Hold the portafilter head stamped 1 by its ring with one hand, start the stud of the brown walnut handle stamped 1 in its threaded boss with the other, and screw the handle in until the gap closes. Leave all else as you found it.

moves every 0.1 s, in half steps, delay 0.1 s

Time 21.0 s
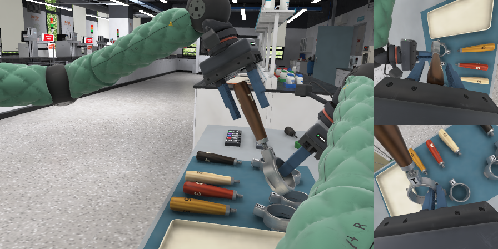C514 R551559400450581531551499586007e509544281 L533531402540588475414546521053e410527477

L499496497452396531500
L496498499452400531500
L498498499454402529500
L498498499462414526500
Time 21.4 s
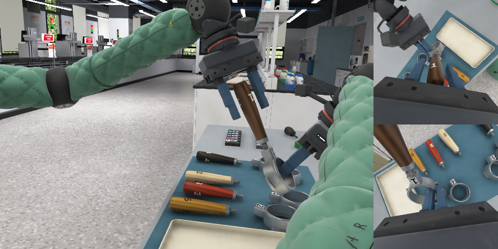C514 R551559400450581531551499586007e509544281 L533531402540588474415526454053e411529476

L499496497476446517500
L497496497491478507500
hold
hold
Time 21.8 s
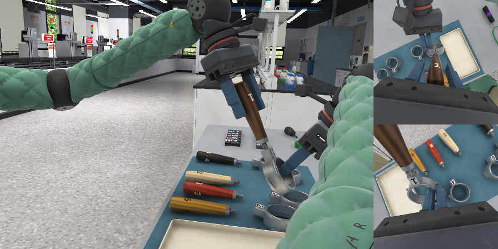C514 R551559400450581531551499586007e509544281 L533531402540588474427514433053e411530476

L498496499
hold
L498496499500500500460
L499496497500500500460
L499496497509522493460
L499496497527562480460
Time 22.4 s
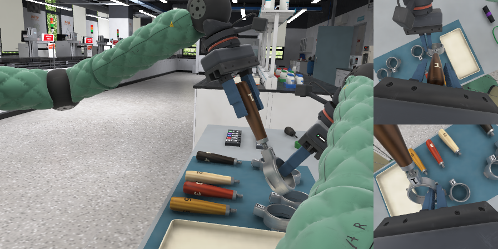C514 R551559400450581531551499586007e509544281 L534531402540588474424516437029e411529476

L499496497541590473490
L499496497546600469490
L498496499546602469490
L498498499546604469500
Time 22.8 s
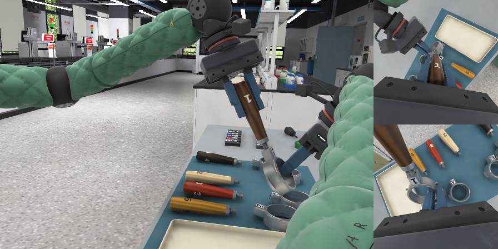C514 R551559400450581531552499586007e509544281 L534531402540588474410543506029e411527477

L498496499546602469500
L499498497549604468500
L499496497546602469500
L499496497546604469500
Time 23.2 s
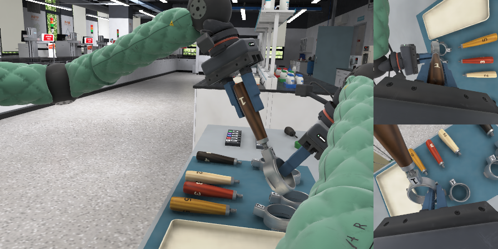C514 R551559400450581531551499586007e509544281 L534531402540588474451544575029e410525477

L498496499546604469500
L498496499546602469500
L499498497547604467500
L499498497549604468500
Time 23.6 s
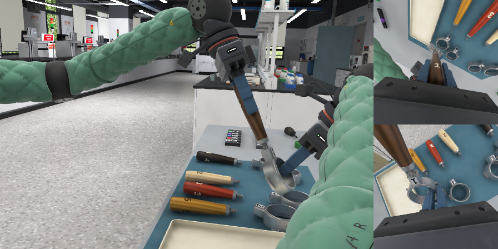C514 R551559400450581531551499586007e509544281 L534531402540588474534512593029e410524478

L499498497549604468500
L499496497546604469500
L499496497546604469500
L499496497548604469500
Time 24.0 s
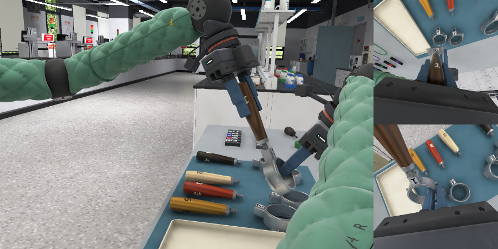C514 R551559400450581531551499586007e509544281 L534531402540588474582478552029e409522478

L499496497546602469500
L499496497546602469500
L498498499547606467500
L498498499546604469500
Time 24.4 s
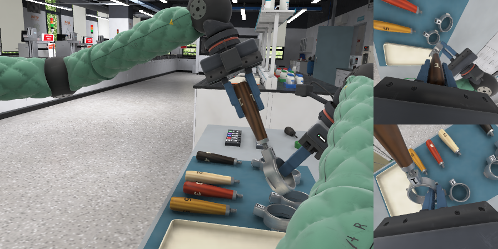C514 R551559400450581531551499586007e509544281 L534531402540588474586454476029e409521478

L498498499548604469500
L499496497548602469500
L499496497549604468500
L499496497547604467500
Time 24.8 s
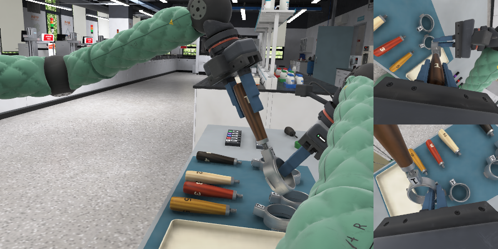C514 R551559400450581531551499586007e509544281 L534531402540588474533460415029e409520479

L499496497546604469500e506494496
L499496497546602469500
L499496497538582474517
L498496499520544486500
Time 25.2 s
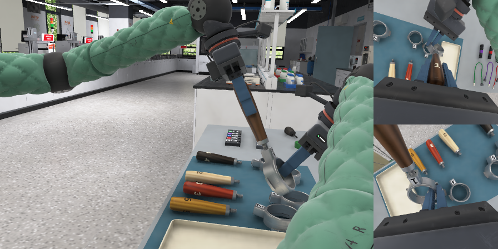C514 R551559400450581531551499586007e509545281 L534531402540588474463489408035e408518479

L498498499497494501500
L498498499475442516500
L499496497460410525500
L497496497454400529500
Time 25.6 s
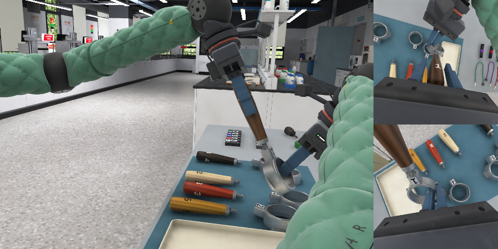C514 R551559400450581531551499586007e509545281 L534531402540588474493475403046e408518479

L497496497452398531500
L496498499454398531500
L498496499454396531500
L499496497452396531500
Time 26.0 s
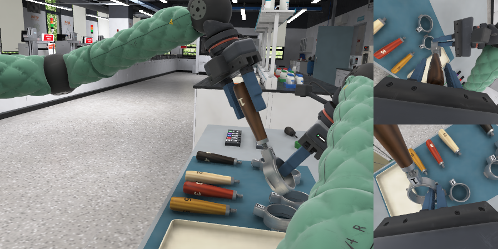C514 R551559400450581531551499586007e509545281 L534531402540588474562454437046e409519479

L499496497452396529500
L499498497452394531500
L497496497454398529500
L497496497454398531500
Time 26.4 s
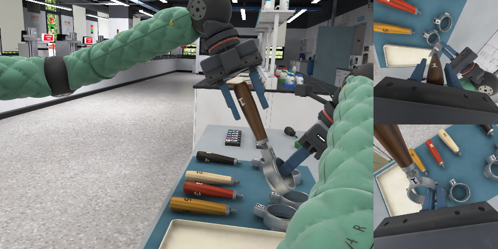C514 R551559400450581531551499586007e509545281 L534531402540588474592462513046e409521479

L496496499454398531500
L498498499454396531500
L498498499454398529500
L499496497454398529500
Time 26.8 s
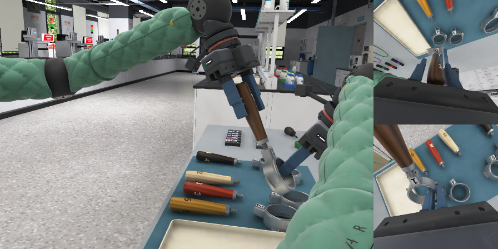C514 R551559400450581531551499586007e509545281 L534531402540588474561496579046e409522478

L499496497454396529500
L499496497454396531500
L497496497452398531500
L496496499454398529500
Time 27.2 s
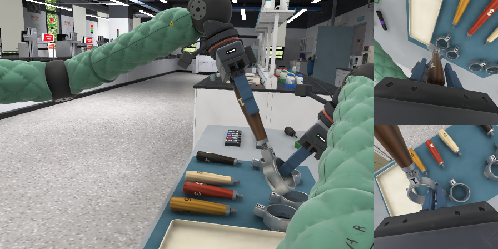C514 R551559400450581531551499586007e509545281 L534531402540588474482536591046e410524478

L498498499454396531500
L499496497454394531500
L499498497452394531500
L498496499454396531500
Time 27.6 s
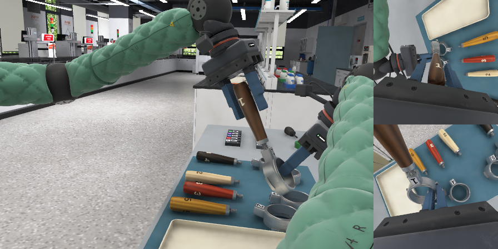C514 R551559400450581531551499586007e509545281 L534531402540588474426548548046e410526477

L498498499452396531500
L498496499454396531500
L496496499454396531500
L497496497454396531500
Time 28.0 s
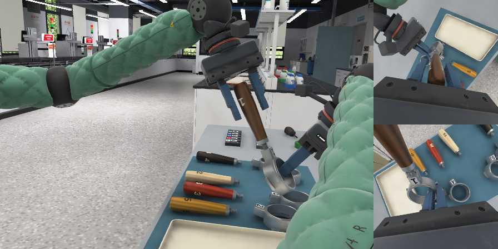C514 R551559400450581531551499586007e509545281 L534531402540588474410532470046e411528476

L497498497460414525500
L499498497478452513500
hold
L498494499500498500500
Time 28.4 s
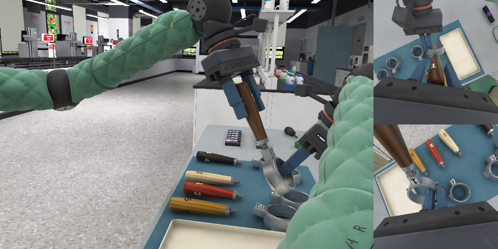C514 R551559400450581531551499586007e509545281 L534531402540588474427514433046e411530476

hold
L497496497
hold
L499498497500502500460
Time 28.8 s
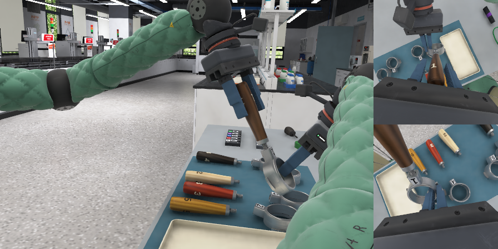C514 R551559400450581531551499586007e509545281 L534531402540588474427514433046e411530476

L498498499500502500460
L496500499508520495460
L497498497525556484500
L497498497540588475500
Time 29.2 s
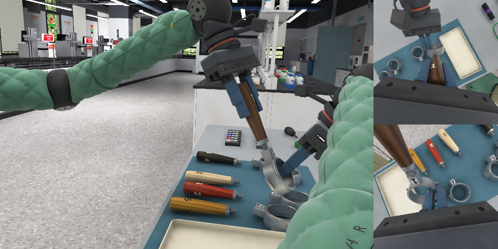C514 R551559400450581531552499586007e509545281 L534531402540588474418522447029e411529476

L497498497546602471500
L496498499546604469500
L496498499546604469500
L498498499548604469500
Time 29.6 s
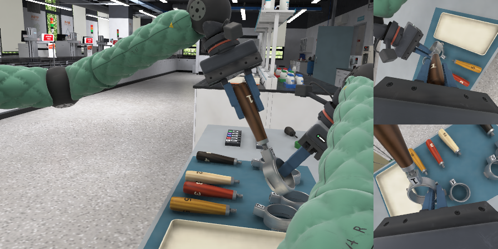C514 R551559400450581531552499586007e509545281 L534531402540588474415546524029e410528477

L499498497546602471500
L499498497548604469500
L499498497546604469500
L499496497548606469500
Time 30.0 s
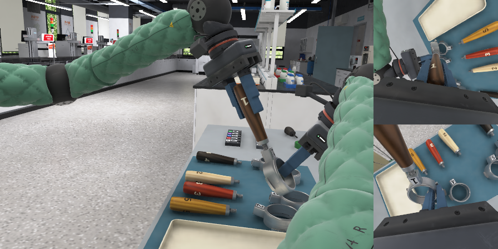C514 R551559400450581531551499586007e509545281 L534531402540588474467540585029e410526477

L499496497546604469500
L497498497546604469500
L497498497546604469500
L499498497546604469500
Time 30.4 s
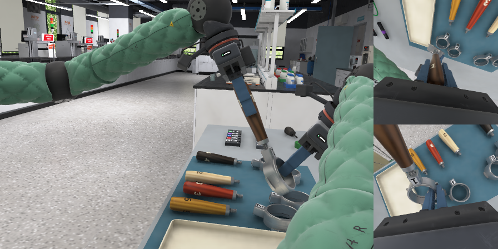C514 R551559400450581531551499586007e509545281 L534531402540588474541508591029e410524478

L499498497546604469500
L499498497546604469500
L499496497546604469500
L499496497546604469500
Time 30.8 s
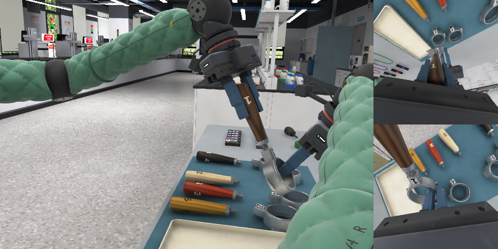C514 R551559400450581531551499586007e509545281 L534531402540588474590467528029e409523478

L499498497546604469500
L497498497546606469500
L497498497546606469500
L497498497546604469500
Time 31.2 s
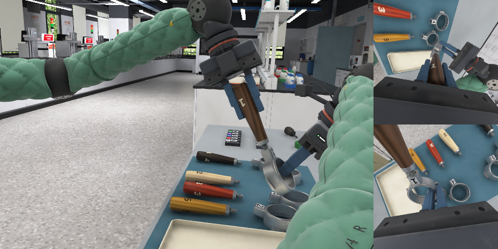C514 R551559400450581531551499586007e509545281 L534531402540588474572452450029e409522478

L499498497546604471500
L499496497546604469500
L499498497546606469500
L497498497546606469500
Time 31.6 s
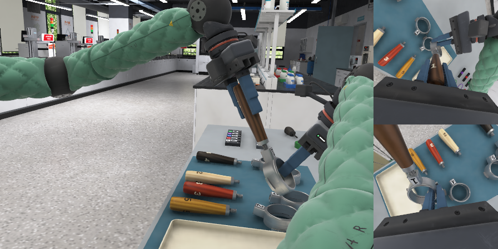C514 R551559400450581531551499586007e509545281 L534532402540588474516465407029e409521479

L497496497546604471500
L497496497540588475517e509500493
L497498497520548486500
L497498497497498501500
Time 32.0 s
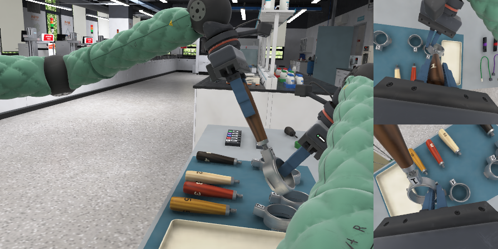C514 R551559400450581531551499586007e509545281 L534531402540588474458493410038e408520479

L499498497476448517500
L498496499462414526500
L498496499454400529500
L498496499452398531500
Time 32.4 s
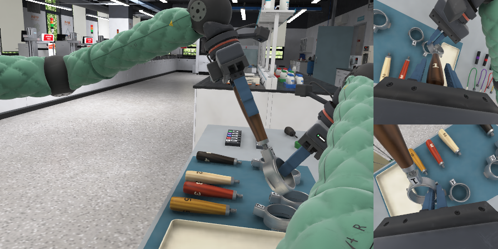C514 R551559400450581531551499586007e509545281 L534532402540588474509468406046e409521479

L499496497452396531500
L497496497454398531500e509506493
L497496497454398531500
L498496499454398531500
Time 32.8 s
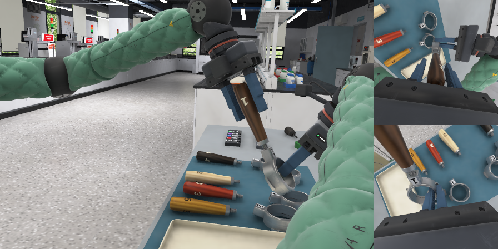C514 R551560400450581531551499586007e509546281 L534532402540588474573452451046e409521479

L499496497454394531500
L499496497454396531500
L497496497454398531500
L498498499454398531500
